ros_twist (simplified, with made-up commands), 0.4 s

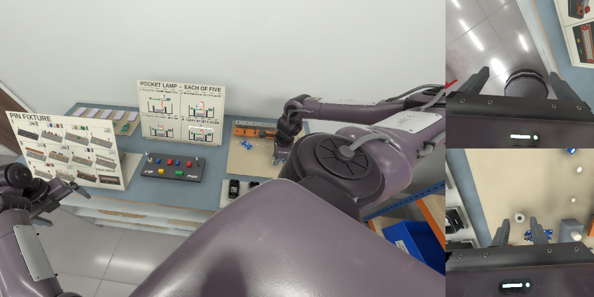R 205 -546 48, 0 0 -100, 55 -84 0, 36. L 621 128 106, 0 0 -100, 0 -100 0, 110. Base. Head -49 52. Camera 103 -61 680, 40 -47 -79, -76 -65 0

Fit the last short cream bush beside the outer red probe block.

right_twist: {linear: {x: -0.001, y: 0.000, z: -0.005}, angular: {x: 0.00, y: 0.00, z: 0.00}}
right_gripper: {position: 0.036}
left_twist: {linear: {x: 0.000, y: 0.000, z: 0.000}, angular: {x: 0.00, y: 0.00, z: 0.00}}
left_gripper: {position: 0.110}
cmd_vel: {linear: {x: 0.000, y: 0.000}, angular: {z: 0.000}}
head: {pan: 0.00, tilt: 0.00}
